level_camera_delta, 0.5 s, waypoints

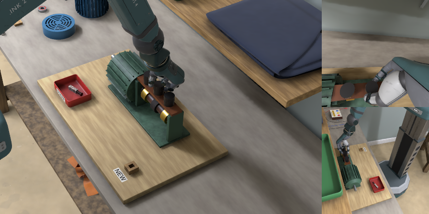R 28 960 1127, -35 88 33, 93 37 1, 17, tips 15 24 125, 15 68 125, 6 44 63. Camera 1979, 2 68 74, 100 -3 0

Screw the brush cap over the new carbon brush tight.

R499500504472420491506t500497500i500503500m500500505
